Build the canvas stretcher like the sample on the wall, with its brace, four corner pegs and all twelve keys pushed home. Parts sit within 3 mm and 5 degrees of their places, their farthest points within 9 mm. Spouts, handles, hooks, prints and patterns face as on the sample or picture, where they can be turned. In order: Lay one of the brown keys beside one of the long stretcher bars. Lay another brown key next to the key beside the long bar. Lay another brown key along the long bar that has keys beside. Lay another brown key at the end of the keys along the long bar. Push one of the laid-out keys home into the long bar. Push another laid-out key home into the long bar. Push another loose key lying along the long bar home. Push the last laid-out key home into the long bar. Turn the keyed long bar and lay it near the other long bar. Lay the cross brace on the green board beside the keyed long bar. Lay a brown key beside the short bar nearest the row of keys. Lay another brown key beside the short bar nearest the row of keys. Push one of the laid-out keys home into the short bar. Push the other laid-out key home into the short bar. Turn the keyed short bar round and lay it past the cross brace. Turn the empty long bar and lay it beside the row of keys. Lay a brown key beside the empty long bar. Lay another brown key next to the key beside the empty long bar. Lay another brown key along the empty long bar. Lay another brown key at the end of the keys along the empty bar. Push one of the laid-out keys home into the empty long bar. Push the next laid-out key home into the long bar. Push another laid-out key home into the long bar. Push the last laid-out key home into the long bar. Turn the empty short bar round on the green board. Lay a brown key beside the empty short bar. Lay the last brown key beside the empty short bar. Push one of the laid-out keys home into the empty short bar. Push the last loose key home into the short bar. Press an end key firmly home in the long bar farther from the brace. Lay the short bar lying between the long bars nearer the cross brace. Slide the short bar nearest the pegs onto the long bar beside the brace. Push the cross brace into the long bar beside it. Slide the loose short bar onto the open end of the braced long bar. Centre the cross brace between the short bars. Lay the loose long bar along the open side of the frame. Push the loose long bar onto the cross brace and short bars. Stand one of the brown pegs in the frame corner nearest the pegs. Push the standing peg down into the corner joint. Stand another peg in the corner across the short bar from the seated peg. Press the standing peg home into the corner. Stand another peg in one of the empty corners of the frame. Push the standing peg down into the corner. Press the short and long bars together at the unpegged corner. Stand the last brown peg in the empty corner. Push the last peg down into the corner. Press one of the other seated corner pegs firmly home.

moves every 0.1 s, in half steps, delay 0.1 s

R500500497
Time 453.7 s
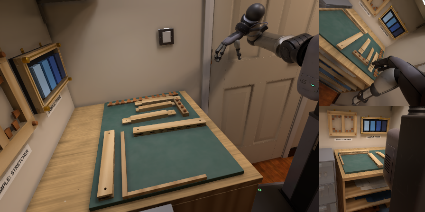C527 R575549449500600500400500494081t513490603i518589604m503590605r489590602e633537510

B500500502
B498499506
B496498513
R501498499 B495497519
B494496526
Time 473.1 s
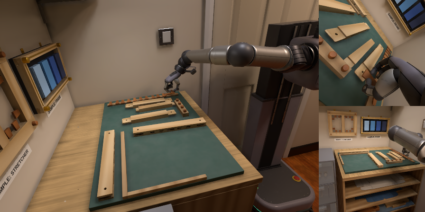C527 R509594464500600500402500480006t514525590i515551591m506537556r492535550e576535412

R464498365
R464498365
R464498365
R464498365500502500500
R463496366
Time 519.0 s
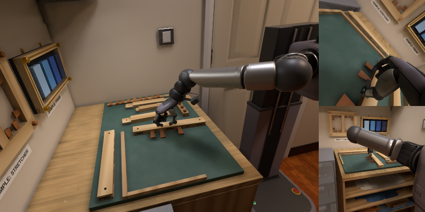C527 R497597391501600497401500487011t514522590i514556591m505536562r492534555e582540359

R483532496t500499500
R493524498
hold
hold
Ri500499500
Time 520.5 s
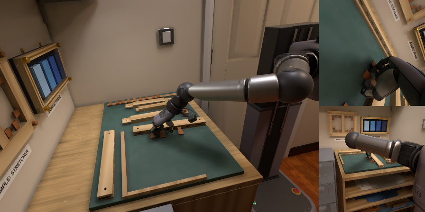C527 R495606391498599516401501484012t514522590i514557591m505536563r492534556e583547357

R503504500501500501500
Rt500504500i500496500
Rt500505500i500495500
hold
R501498501i500495500
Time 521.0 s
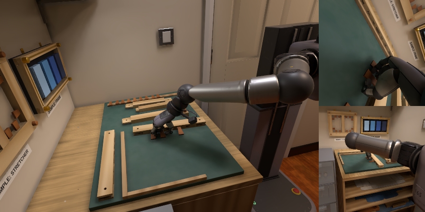C527 R495606391498599517401500484007t514525590i515553592m505536563r492534556e584547357

Rt500498500i500499500
Rt500500499i500497498m500500498r500500498
Rm500500497
Rt501503499i501497499r500500497
Rm500500497
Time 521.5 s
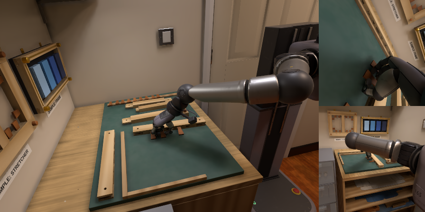C527 R495606391498599517401500484007t514525590i515551591m505537561r492534554e583547357

Rm500500497r500500498
Rt500503499i500497499r500500498
Rm500500498
Rr500501498
R501498501496500498500m500501498
R501496501487504498500
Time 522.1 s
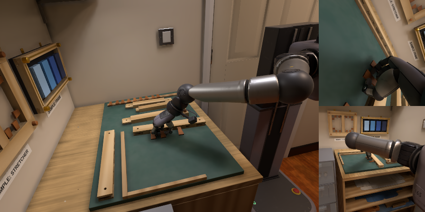C527 R495606391498599516401500484006t514525590i515551591m506537556r492534550e583547357

R500494503479508498500e484492512
R500490503472510496500
R498490504473510494500
R500492506480508496500
R500494506487506498500
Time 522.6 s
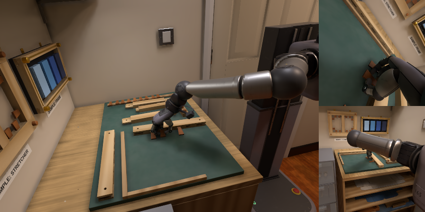C527 R495605391501600502401501489006t514525590i515551591m505538555r492535550e581545359

hold
hold
hold
hold
Rt500501500i500499500
Rt500499500i500501500
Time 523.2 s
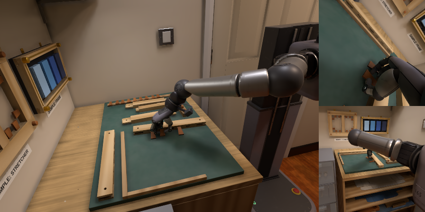C527 R495605392502600498400502491006t514525590i515551592m505538555r492535550e579543360

Rt500497500i500502500
Rt500496500i500504500
Rt499495500i499507500m500499502r500499502
Rt500497500m500499504r500499504
Rm500500505r500499504
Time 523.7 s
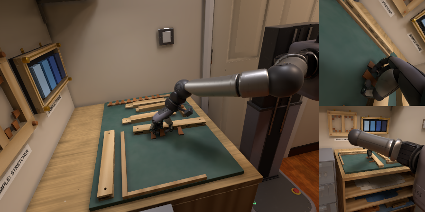C527 R495605392502600498400502491014t514521590i514557592m505537556r492534551e579543360

R503496500m500500504r500500503
R503488500m500500503r500500502
R503480500
R503468500r500500501
R501464499
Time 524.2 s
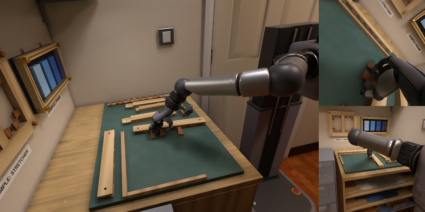C527 R495602392502600498400501491015t514520590i514559592m505537562r492534555e580543360

R501470501
R501482501
hold
hold
hold
R501478510
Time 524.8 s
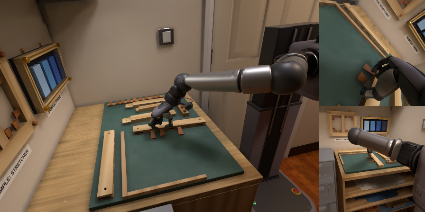C527 R495599392502600498400502491015t514520590i514559592m505537562r492534555e580542360

R500462527t500501500
R500464565500498500500t500502500i500497499r500500499
R498476602500496500500i500498500r500500501e451502541
R496490630501494501500t500502500i500498500r500500499
R496496641501494501500t500499500i500500501r500500501
